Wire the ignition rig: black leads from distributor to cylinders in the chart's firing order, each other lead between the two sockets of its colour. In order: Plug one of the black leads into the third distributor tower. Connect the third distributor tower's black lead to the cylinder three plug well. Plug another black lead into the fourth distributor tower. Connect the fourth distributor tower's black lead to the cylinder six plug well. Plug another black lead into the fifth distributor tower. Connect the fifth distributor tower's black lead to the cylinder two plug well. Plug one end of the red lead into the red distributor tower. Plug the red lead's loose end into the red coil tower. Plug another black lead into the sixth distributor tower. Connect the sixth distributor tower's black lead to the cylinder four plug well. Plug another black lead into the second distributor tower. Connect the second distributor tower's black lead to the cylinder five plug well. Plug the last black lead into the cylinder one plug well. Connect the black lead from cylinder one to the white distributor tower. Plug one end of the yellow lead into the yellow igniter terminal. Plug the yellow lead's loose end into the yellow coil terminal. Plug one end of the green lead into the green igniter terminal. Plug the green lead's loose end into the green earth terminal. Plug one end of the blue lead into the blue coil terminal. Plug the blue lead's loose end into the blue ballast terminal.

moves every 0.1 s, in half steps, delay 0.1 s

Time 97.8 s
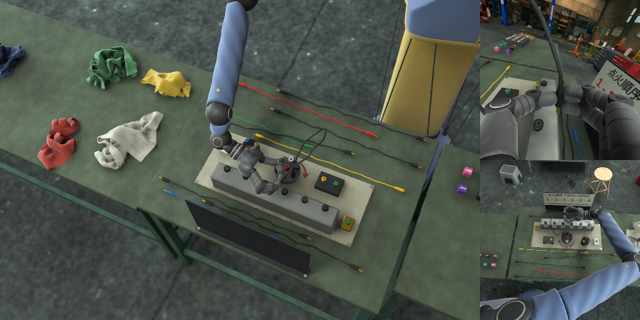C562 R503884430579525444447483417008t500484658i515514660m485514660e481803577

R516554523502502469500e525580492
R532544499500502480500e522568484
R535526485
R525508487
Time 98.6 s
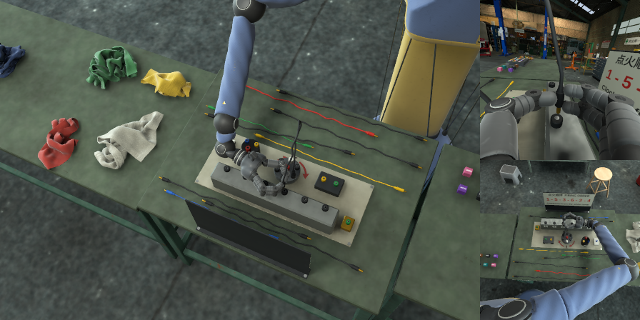C562 R507895432582510443443495418008t500484658i515514660m485514660e484816575

hold
hold
R504496500
hold
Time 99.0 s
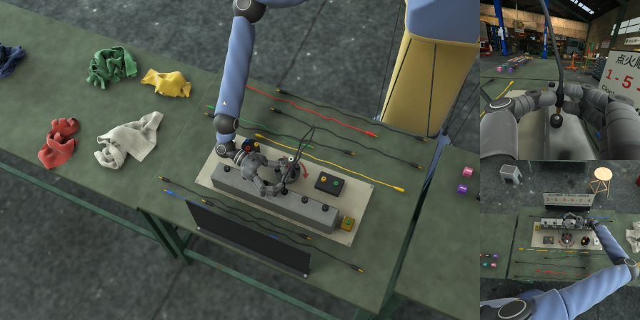C562 R508895432582510443443495418008t500484658i515514660m485514660e484816575

hold
R503498501
hold
hold
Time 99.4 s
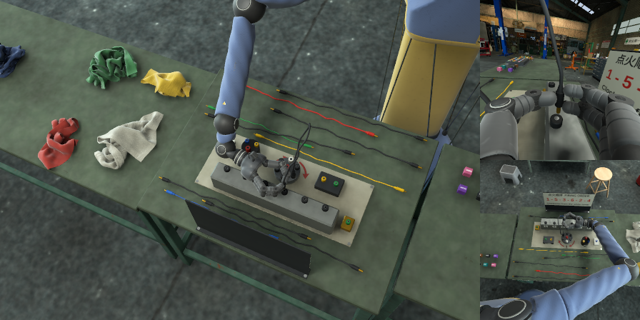C562 R508895432582510443443495418008t500484658i515514660m485514660e485816575

R502498504499500498500
R502502504
R502506504499500498500
R502506504499500498500
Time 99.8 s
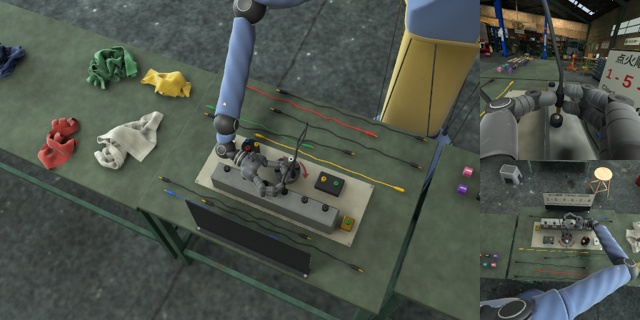C562 R507896432582509443443495418008t500484658i515514660m485514660e485817574

R500506504499500498500
R502506504499500498500
hold
R506500499
